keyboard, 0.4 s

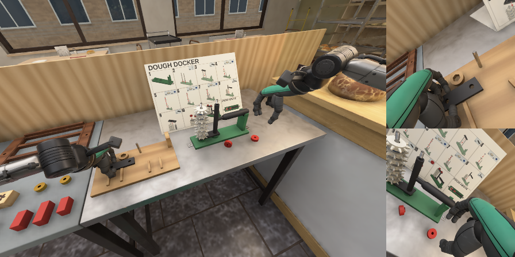R 236 289 402, -3 100 -2, -35 1 94, 42, tips 15 18 124, 23 75 126, 6 76 126, -10 40 66, -22 39 59. L -296 407 288, 8 100 3, 38 0 -92, 14, tips 18 -26 107, 18 -66 108, 7 -44 66, -10 -40 59, -21 -40 54. Base. Head 10 24. Camera 417, -3 64 77, 100 5 0

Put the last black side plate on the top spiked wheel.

L> d27 r39 w7 e1 l1 x14 middle 0 -1 -2 ring 0 -1 -1 little -1 -2 -3
